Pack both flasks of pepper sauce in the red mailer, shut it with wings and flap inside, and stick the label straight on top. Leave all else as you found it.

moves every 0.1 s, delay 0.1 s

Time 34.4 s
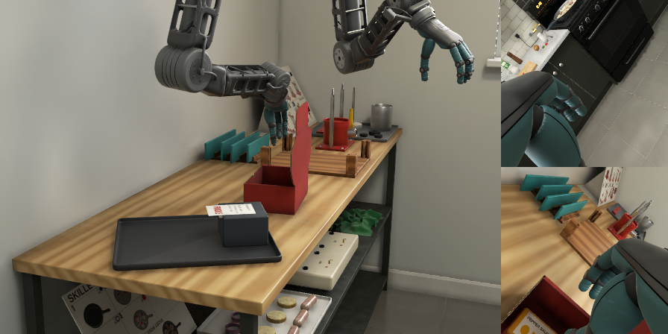C515 R523601714513599506498494600044t515517624i521576625m504575625r487577622e470540615 L614552652525596515433506574070t515495625i521412626m504409625r487409622e580544746

R496478444493473488500t500508499i500495499m500497500 L452527516518516477500t500488500i500510500m500512500r500512500e500495521
R500474443493473489500t500502500i500498500m500499500 L461530526520518479500t500489500i500510500m500512500r500512500e505492528
R505477444493473489500t500509498i500494499m500497499 L469533536521519482500t500492499i500505499m500502499r500506500e509488534
R513488451493473489500t499497500i500501500m500501500 L479534547522520485500t500499500i500504500m500504500r500504500e515482542
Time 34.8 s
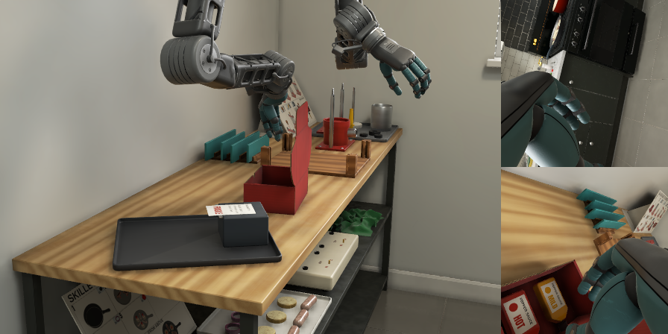C515 R523591691527596505460507592036t516522624i521572625m504573625r487575622e476531594 L598563662557577528454501589043t515482624i521424625m504423625r488423622e582541757

R519499459493475490500 L485535555522521489500t500498500i500504500m500502500r500502500e520476546
R521506471494480492500i500503501 L492534561522521493500t501485497i500511498m500507499e525470548
R518508481496486494500t500498501 L495532563522520497500t500496500i500503500m500501500e528464546
R510506491498492497500 L497529565520519500500t500503500i500497500m500500501
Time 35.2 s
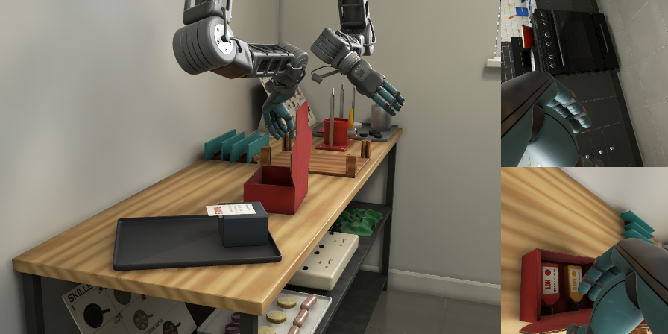C515 R530591679537593506439519577040t515519624i521574625m504574625r487575622e484526585 L595574682573561530478480595030t516474623i521431624m504427625r488425622e591529776

L497527566519520503500i500494501m500499501
L496523568518521507500
L493518569518522510500
L488513568516523514500
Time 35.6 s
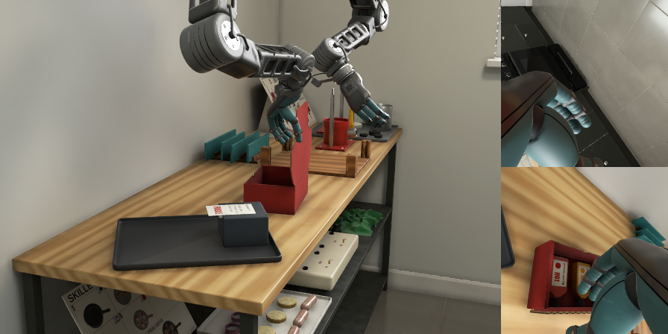C515 R531592678538592507435521574040t515519624i521574626m504574625r487575622e485525585 L593584709578558523507455589040t515481624i521426625m504426626r488425622e605507791

L481510565514524517500
L473506559510525518500
L465504551507526520500
L456503542504527521500
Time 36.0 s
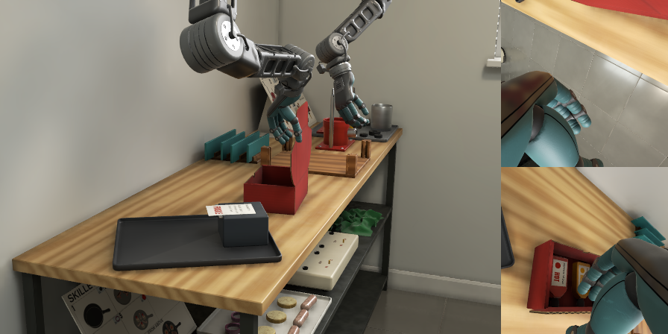C515 R531592678538592507436521574040t515519625i521574626m504574625r487575622e485525585 L582589736566575506552448568040t515481624i521426625m504426626r488425622e617483795

L450503534500526521500
L444504525496525520500
L443505518494523518500
L452505511494518514500
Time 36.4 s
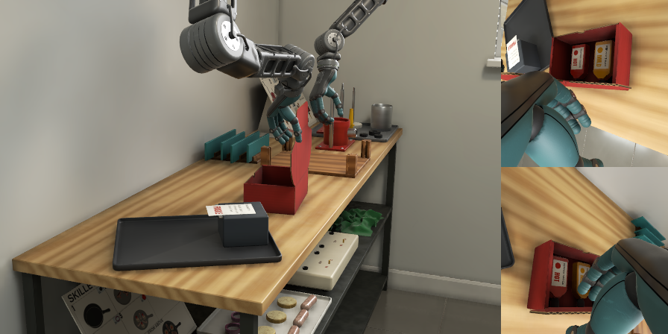C515 R532592678538592507436521574040t515519625i521574626m504574625r487575622e485525585 L562591746545588486582466547040t515481624i521426625m504426626r488425622e618478796

L465504506496512510500
L482503502498507506500
hold
L500500500
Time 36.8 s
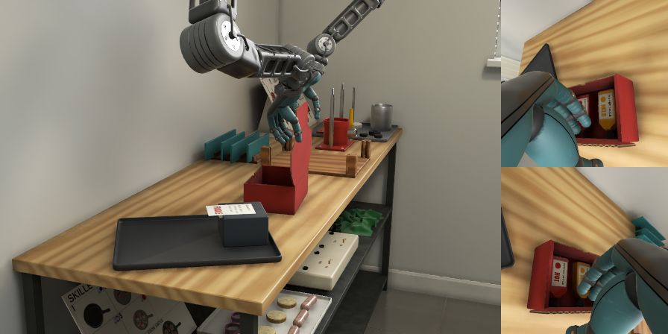C515 R531592678538592507436521574040t515519625i521574626m504574625r487575622e485525585 L549592747531592475592479534040t515481624i521426625m504426626r488425622e616481796

hold
R500502500 L500502500
R500512502500500499500 L500513497
R499523504 L500524495
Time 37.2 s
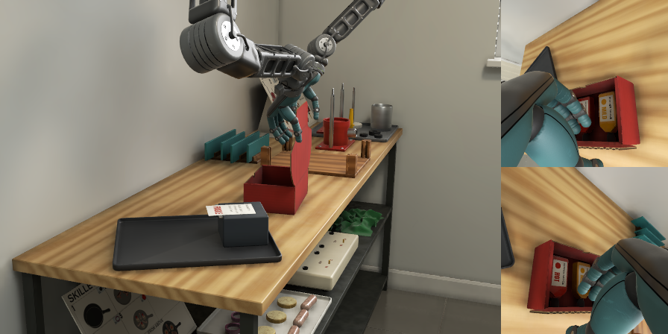C515 R532594678538592507436521574040t515519625i521574626m504574625r487575622e485526585 L549594747531592476592479534040t515481624i521426625m504426626r488425622e615482797

R499528506 L499529493
R500526505 L499527494
R500517503 L499517496
L500507499500500499500
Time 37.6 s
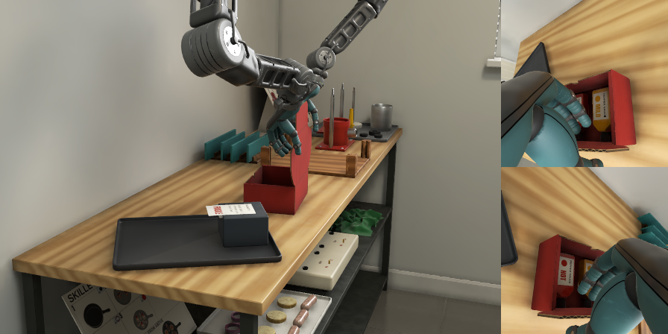C515 R531604680539592507436521574040t515519625i521574626m504574625r487575622e486528589 L549604745531592476591479534040t515481624i521426625m504426626r488425622e611490796

hold
hold
R497499499500506500500t500506500i500494500m500494500r500494500 L497498502500494501500t500494501i500506500m500506500r500505500
R494498499499513501500m500490500 L495498504501488501500t500490501i500510500
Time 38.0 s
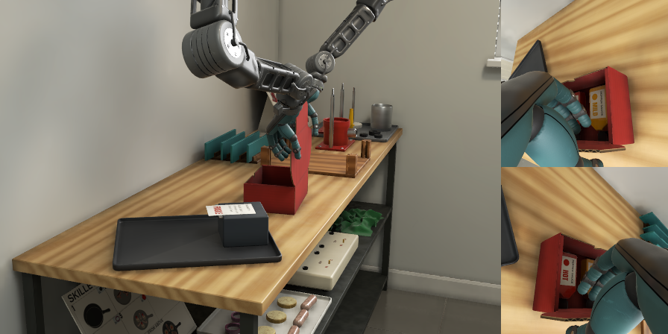C515 R531604680539592507436521574040t515519625i521574626m504574625r487575622e485528589 L549605745532592476591478535040t515481624i521426625m504426626r488426622e611490797

R490499503498519501500i500494500m500495500r500494500 L490499503502481500500t500494500i500505500m500506500r500505500
R490499506498523501500t500505500i500495500m500495500r500494500 L488500499502477500500t500495500i500505500m500506500r500505500
R489499509499526501500t501503499i500498499m500501500r500493500 L486500497501474501500t500497499i500501500m500501500r500507500e484512504
R492499510501527501500t501510497i500495498m500498499 L488499496500473501500t501490498i500504499m500501499r500502499
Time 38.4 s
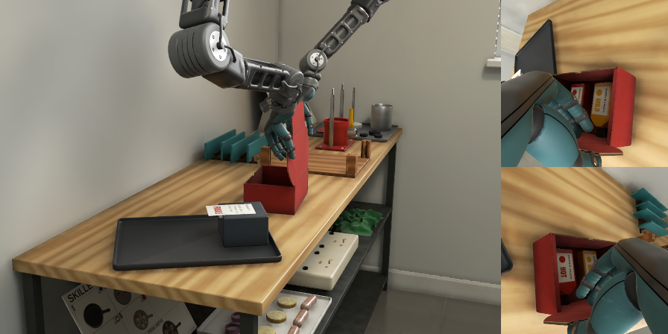C515 R527604681537593492463522590026t515525625i521566625m504566625r487567622e474530593 L545604746536593489576478562025t515475625i521435625m504434626r488432622e605493799

R494500511502527501500t502518495i500492497m500497498r501496499 L490499494500473501500t501485496i500506498m500501498r500503499
R495499511502527500500t502521494i499491497m500496498r501495498 L490499493500473501500r500503499
R495499511501527500500t502518495i499493498m500496499 L491500491499473501500t501487496i500504499m500502499r500502499
R496499512502527500500t501513496i500495500m500496500 L492500491498473501500r500502499
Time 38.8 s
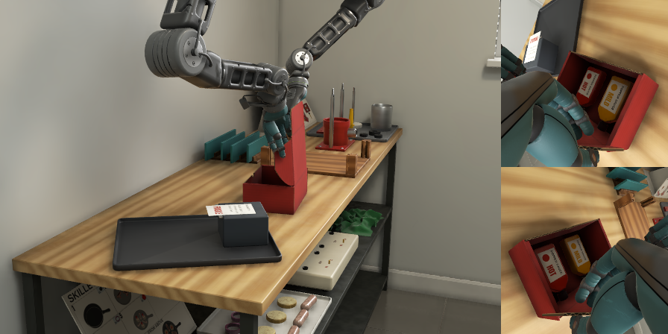C515 R525604684532593482494520598009t516536622i521557622m504563623r488565622e461531601 L542604744537593501552479583014t515467623i521440624m504435624r487433622e597498801

R498499513502527500500r500497499 L493500490498473501500t501490497i500503499m500503500
R500499512502526500500t499505498m500498500 L493499489499474501500t500493498i500502500r500501500
R500499511502522500500t499502500i500500501m500499500r500499500 L495499491499478501500t500495499
R500499508501516500500t499499501i500501501m500499501 L497500493499483501500t500498500i500499501
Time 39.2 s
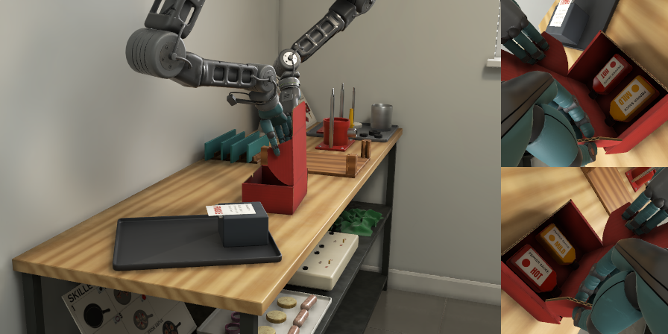C515 R524604688523594475530518594003t516540621i521555623m504560623r488562621e451532612 L539604741533594512518482597006t516462622i521443623m504438624r487433621e589502801

R500499505500509499500t500498501i500502501m500500501 L498500496499491500500t499502501i500498501m500500501
Rt500490503i500509502m500505502r500503500 L499500498500497500500t500502501
Rt500490502m500505501 Lt500502501i500498501
R501500501500500500500t500492502i500506501 Lt500507501i500494501m500498500r500502500
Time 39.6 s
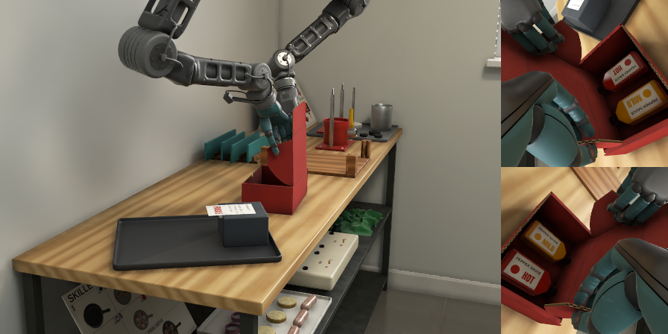C515 R524604689521594472541518590015t515531624i521561625m504562625r488563621e449532615 L538604740531594515507482598011t515465623i521441624m504438625r487434621e586503802

Rt500496500 Lt500507501m500498501
Rt501499500
Rt501501500
Rt501503500r499500501
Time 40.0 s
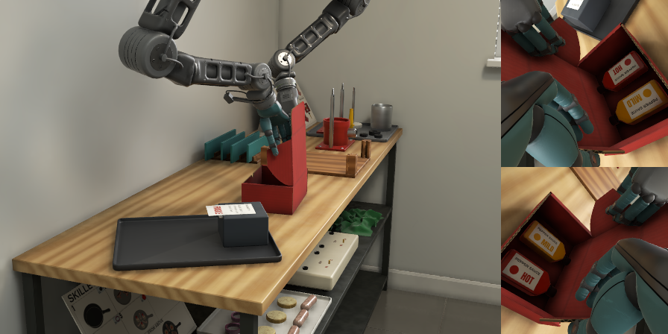C515 R524604689520594472541517590025t514524625i521564626m504564625r488565621e449532615 L538604740531594515507482598023t514473625i521436625m504436626r487435621e587503802

Rt501504500
Rt501504499i500494500m500495500r500496500 Lt501498500i500504500m500506500r500504500
R501500503500503502500r500494500 L498500498501497502500
R501500506500505504500i500494500m500495500 L497500495502495503500i500504500m500506499r500499500
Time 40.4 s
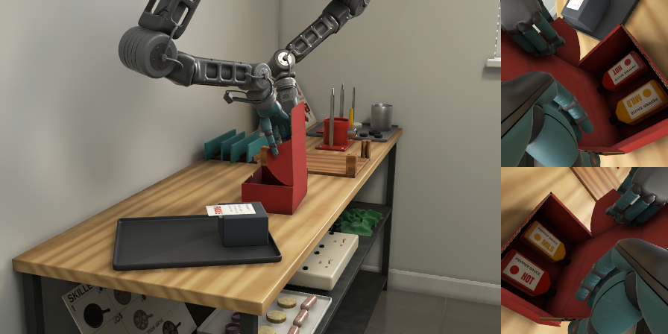C515 R524604689520594472541518590021t514526625i521562626m504562625r488563622e449532616 L538604740531594515507482598020t514474625i521437625m504439626r487436622e586503801

R501500509499505505500i500494500m500495500r500495500 L496500493503495504500i500505500m500506499r500498500
R500501509498503505500i500494500m500495500r500495500 L495501493504497504500m500506500
R495503509497501502500i500493500m500495500r500495500 L491503494503499500500i500505500
R490506509496500496500m500494500r500495500 L487506497501501494500i500505500m500504500
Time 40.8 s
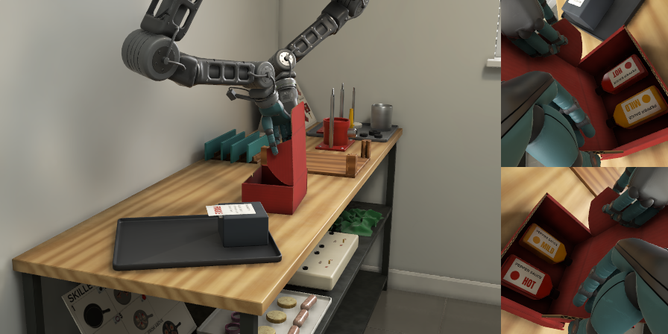C515 R524604693513594469544522587014t514526625i521553626m504555626r487555622e450534621 L536605738526594521502478597014t514474625i521443625m504447626r487435622e584505801

R485509507495500490500t501506499i500497499m500499499r500493500 L483509500499501488500i500505500
R483511506495500485500t501511498i500496498m500500499 L483512503497500484500t501495499i500503500m500501500
R482512505495499482500t502515496i499495497m500500498 L484513504496500482500t501490498i500502499m500501499r500501500
R483514505495498481500t502514497i499496498 L484514504496501482500t502486497i500503498m500502499
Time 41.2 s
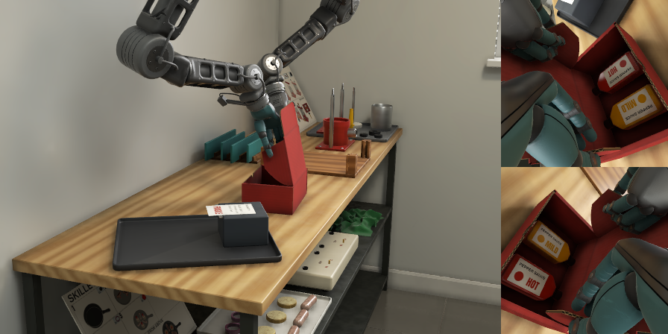C515 R519608695526589463548521585006t514530624i521548624m504553625r487549622e443531624 L531608738542589519499480598010t514473625i521448626m504449625r487435622e570511799

R484515504495497482500t502512497i500496499m500497499r500497499 L486515504496502482500t503485496i499504497m500503498r500502500
R485516503495497482500 L487516503496502482500
R486518502495497482500i500494498 L489517503496502482500t501492498i500502500m500504498
R487519503494497482500t502511497i499494497m500498500r501497499 L490518503497502482500t501495499i500500501r500501500
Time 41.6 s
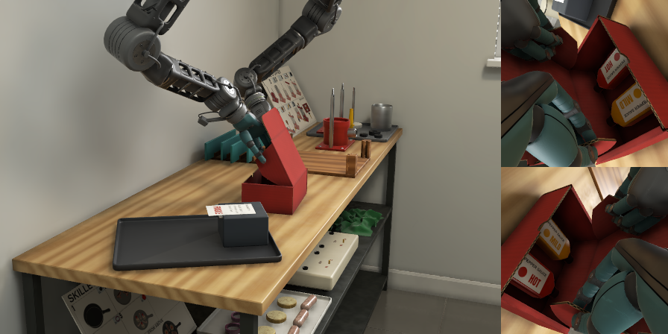C515 R514613696549577458550515585001t514533624i521548624m504550623r487548622e438528628 L526614739563576513497486599001t515465623i520451623m504449625r487437622e556517792

R489520503494498482500i499494498 L492519503497502482500i500501500
R491519502495498482500 L494519503497501482500t501493498r500501500
R493518501496499484500 L495518502497501483500t501491497i500502499r500502500
R494516500496499486500 L495515502497501486500t501490497m501504498
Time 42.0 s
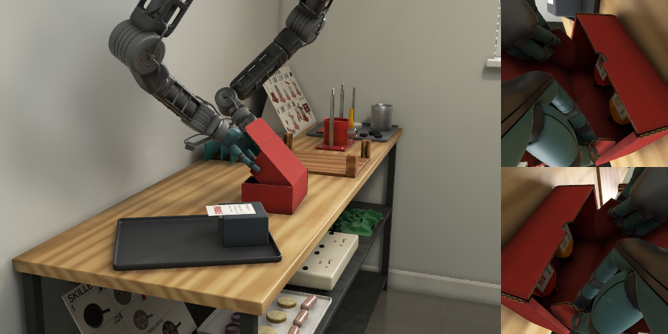C515 R511620696567559455550509586000t514533624i521547624m504549624r487548622e443532631 L523620741581559508497491600001t515466624i520451623m504450625r487438622e543525779

R497510501497499491500 L497509501498500492500
L499503501t500490497i500503499m501505498r500502499
R500501500500500500500 Lt500495499i500501500m500504499r500501500
L500500501501500500500
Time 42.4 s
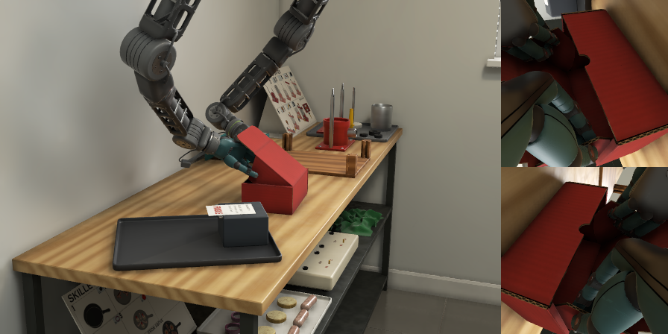C515 R510623697573550453550506586000t514533624i521546624m504549623r487548622e446534633 L522623741586550506497494600000t515466623i521451624m504450625r487440621e538527773

hold
Lt500492498i500502499m500504498r500501500
Lt500494499i500501500m500503499
L499500501t500498500m500501500r500500499
L499499501t500502500i500498500m500499500r500498500
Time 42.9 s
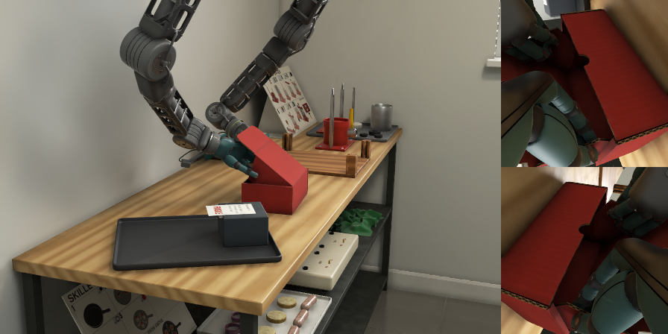C515 R510623697573550454550506586000t514533624i521546624m504549623r487548622e446534633 L522623741586550506497493600001t514467624i521452624m504450625r487441621e538527773

L498499501t500503500i500496500m500496500r500495500
L497499501t500505499i500492500m500492500r500494501
L497499501t501517499i500479501m500477500r500483500
L496498502t501527500i500468502m500468500r500478501
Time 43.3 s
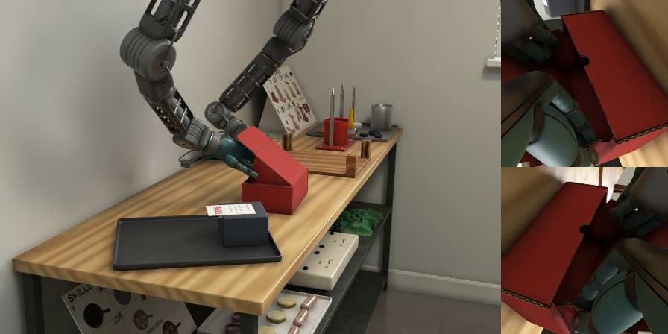C515 R510623696573550453550507586000t514533624i521546624m504549624r487548622e446534633 L521623741586550506497493600011t514471624i521446624m504444626r487436622e538527772

L487495504t501528500i500470502m501473500r500473500
L477492507t500515500i500477500m501482500r500484500
L471490510m500490499r500492499
L474490516
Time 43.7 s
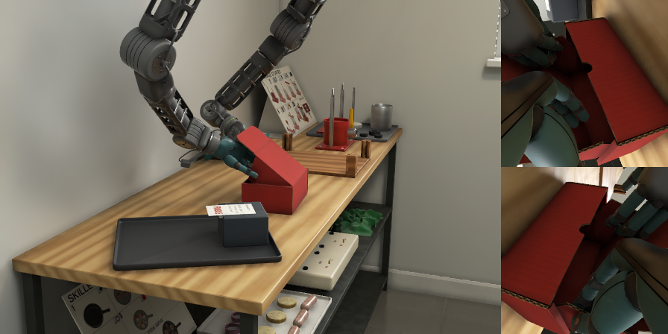C515 R510623696573550453550507586000t514533624i521546624m504549623r487548622e446534633 L513620744586550506497493600074t515499624i521409626m504411626r487408622e532526770

L487492531r500499500
L503494546500499501500m500499500
L514493555501497504500
L517490550501494508500
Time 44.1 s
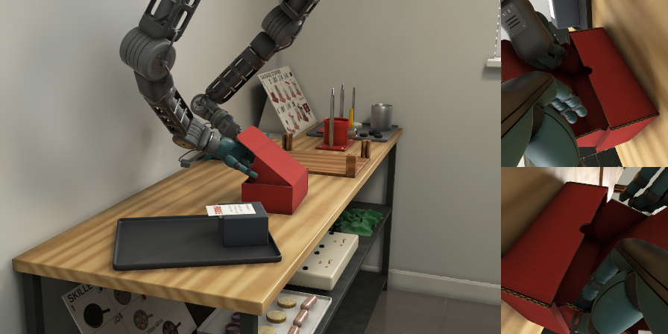C515 R510623696573550453550507586000t514533624i521546624m504549624r487548622e446534633 L512617760585552507495493600076t515499624i521408625m504408625r487407622e531523774

L517486534501492513500
L516485518501490516500
L517484508502489518500
L520485500502488520500
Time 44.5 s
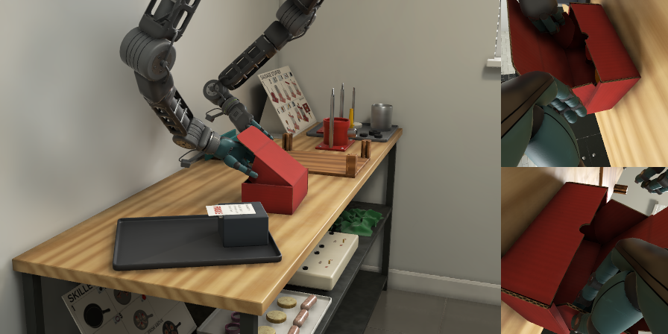C515 R510623696573550454550507586000t514533624i521546624m504549624r487548622e446534633 L517613770573566517486490598076t515499624i521408625m504408625r487407622e547514792

L526485492502487522500
L531487481502485524500e557480522
L535489472502483526500e562486513
L538493461502482527500e560489506
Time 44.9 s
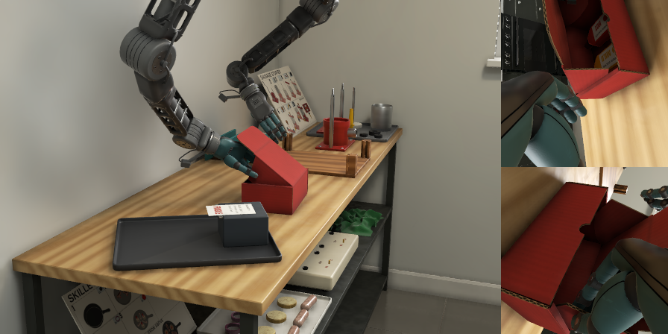C515 R510623696573550454550507586000t514533624i521546624m504549624r487548622e446534633 L529608765539586533469478593076t515499624i521408625m504408625r487407622e569505802

L538497453502482528500e553491500
L535501446502482528500e544496495
Rt503510497i500496498m500501500r500499499 L532505443502482528500e537504489
Rt503509498i500497499 L527508443502482528500
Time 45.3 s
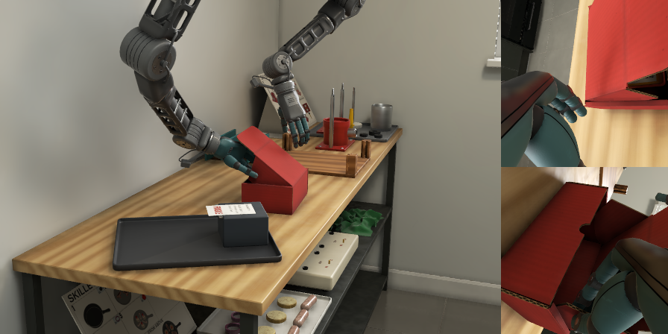C515 R510623696573550453550507586000t514533624i521546624m504549623r487548622e446534633 L542608744494591540459461583076t515499624i521408625m504408625r487407622e588504800

Rt503510497i499496498 L523512444502482528500
Rt503513496 L518516445502483528500
Ri499495498m500499500 L511520447502483528500
Rt502509497i500496498m500500501 L503523454502484526500
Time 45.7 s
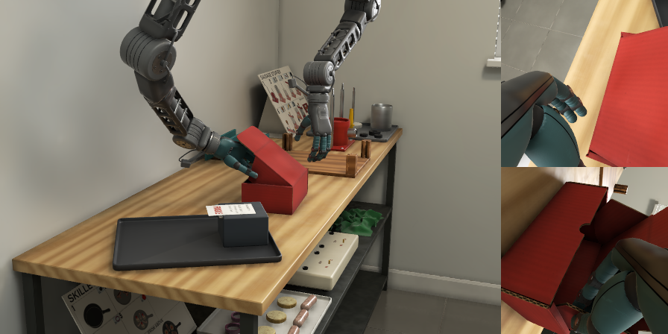C515 R510623696573550453550507586000t514533624i520547624m504550624r487548622e446534633 L548613724456582537459445573076t515499624i521408625m504408625r487407622e596513791

Rt502508498 L493524468501488520500
Rt502509498i500495498 L485523484500493513500
Rt503509498i500499500 L482520498499498506500
Rr500499500 L485515503498501502500
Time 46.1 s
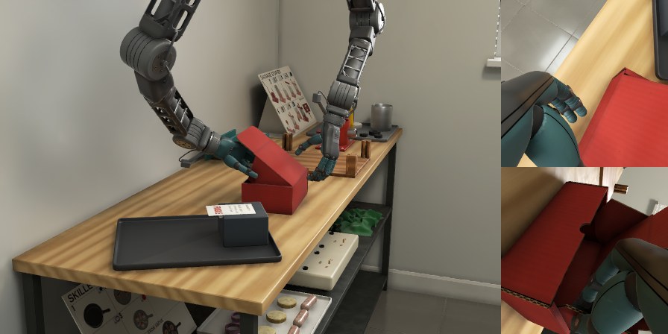C515 R510623696573550453550507586001t514532624i521545624m504550625r487548622e446534633 L543623712432567530464435567076t515499624i521408625m504408625r487407622e595521784

Rt503510497 L491508504
Rt502511497i500496498m500500499
Rt502511497i499495498m500499499r501498499
Rt502512496i499494497
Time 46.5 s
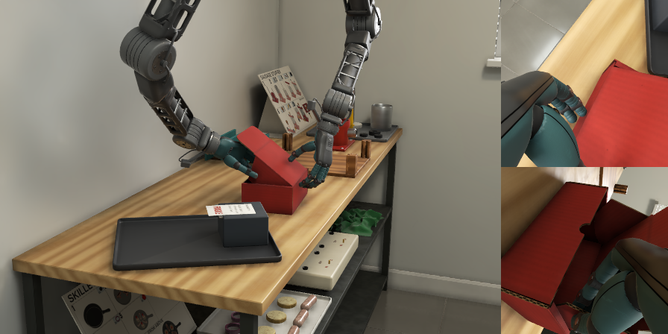C515 R510623696573550453550507586000t514533624i521547625m504549624r487548622e446534633 L541625713433568529465436568076t515499624i521408625m504408625r487407622e593522784

Rt502508498i499496498
Rt501502500i500499500r499500500
Rt500498500i501501500m500502500r499502500
Rt500496500i501504500m500505500r500504500
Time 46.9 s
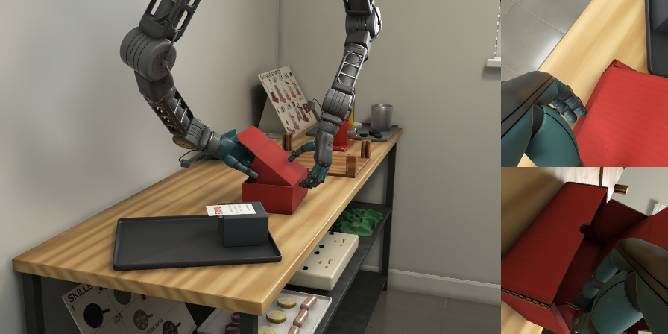C515 R510623696573550453550507586002t514531624i521547625m504549624r487549622e446534633 L541625713433568529465436568076t515499624i521408625m504408625r487407622e593522784

Rt501494500i501509501m500510501r500509500
Rt501494500i500515501m500511501r500511500
Rt501496500m500509501r501508499
Rt501502500m500505501r501508500
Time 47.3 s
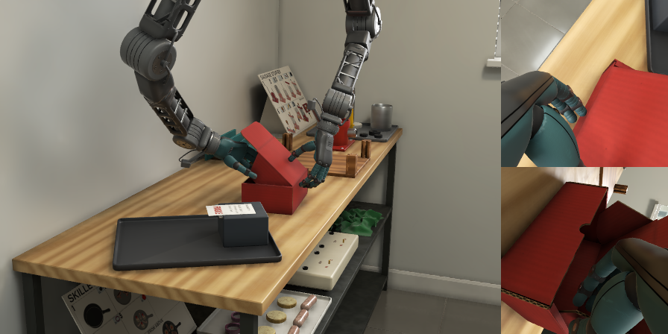C515 R510623696573550453550507586021t514525624i521560625m504561624r487559622e446534633 L541625713433568530465436568076t515499624i521408625m504408625r487407622e593522784

R496499501t501505500
R486495504r500503500
R475492507t500503500
R469489509
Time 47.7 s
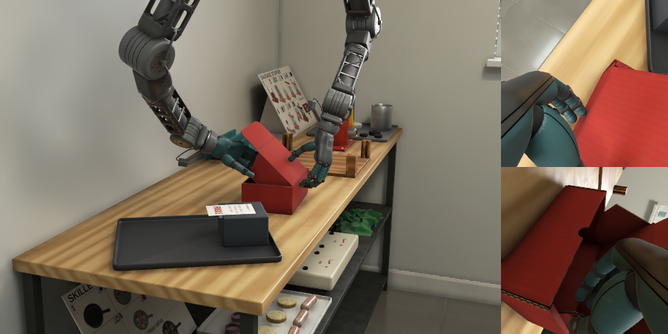C515 R503621698573550454550507586019t515529624i521563625m504563625r488564621e444533633 L541625713433568530465436568076t515499624i521408625m504408625r487407622e593522784

R470489509503502500500
R475491507509508499500
R480493506516513498500 Lt500500501
R485491508521516497500
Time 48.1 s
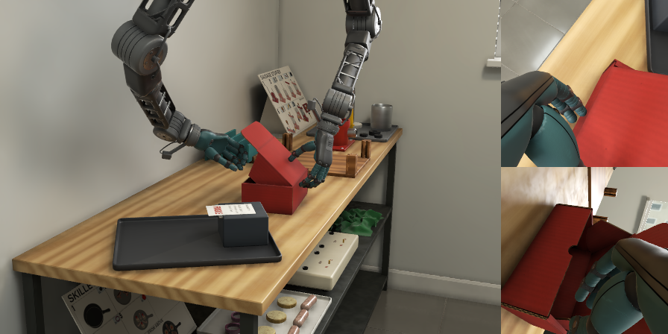C515 R493617701568556453561493579018t515530624i521563625m504563625r488564621e441531635 L541625713433568530465436568076t515499625i521408625m504408625r487407622e593522784

R488488511522517497500
R491483517522518497500
R493478521522518497500 Lt501500500
R495475524523518497500
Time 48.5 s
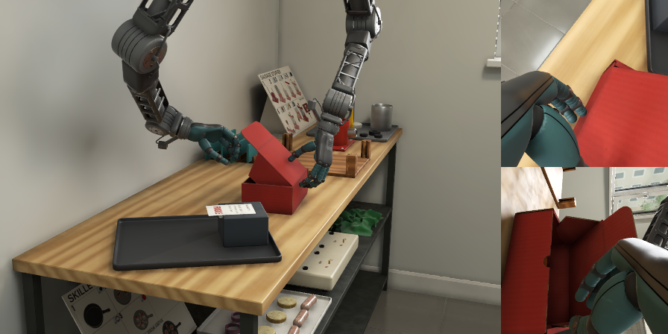C515 R490612707561566456575471559018t515530624i521563625m504563625r488564621e440530641 L541625713433568530466436568076t515499625i521408625m504408625r487407622e594522784

R497472524523518497500
R501471524522517497500 Lt501500499
R504470523522517497500 Lt500500499
R509471519522518497500
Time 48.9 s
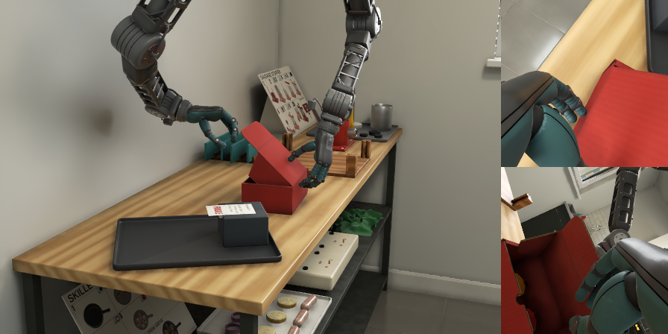C515 R489601717554576465584453527018t515530624i521563625m504563625r488564621e438528649 L541625713433568530466436568076t515499624i521408625m504408625r487407622e593522784

R514473515522518497500
R519477507522517496500
R521480502521516497500
R520485498517514497500
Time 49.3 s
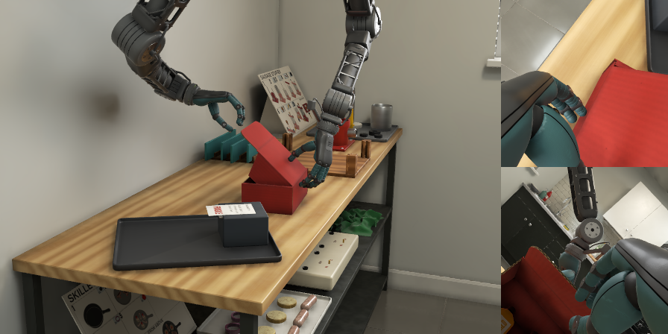C515 R496591721550583477584447490018t515530624i521563625m504563625r488564621e438527652 L541625713433568530465436568076t515499624i521408625m504408625r487407622e593522784

R515490497512510498500
R508495498506505499500
hold
R500500500500500500500
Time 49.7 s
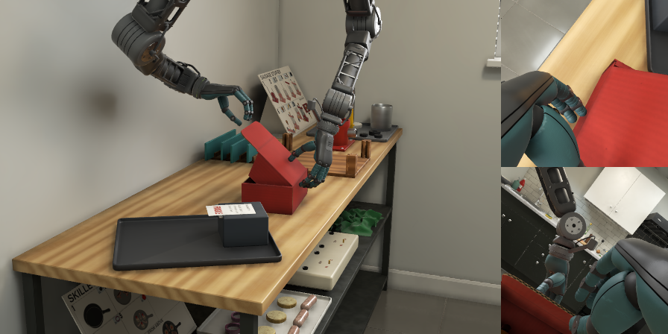C515 R500588721550585482582447476018t515530624i521563625m504563625r488564621e438527653 L541625713433568530465436568076t515499624i521408625m504408625r487407622e593522784

hold
Rt501511500i500491499m500490499r500490499 Lt500500501
Rm500489498
Ri500490498m500489496r500490499
Ri500493498m501494497r500496499
